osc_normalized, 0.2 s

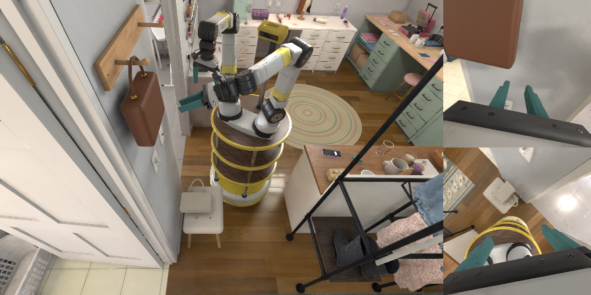R 322 -172 1284, 8 -3 -100, 0 -100 3, 110. L 618 -79 1387, 57 -74 -36, -80 -59 -7, 36. Camera 1125 382 1935, -57 -31 -76, -52 86 4

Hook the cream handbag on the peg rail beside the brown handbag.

[-0.266, -0.027, -0.054, -0.003, -0.034, 0.001, -1.00, -0.078, -0.066, -0.345, 0.237, -0.050, -0.116, 0.35]
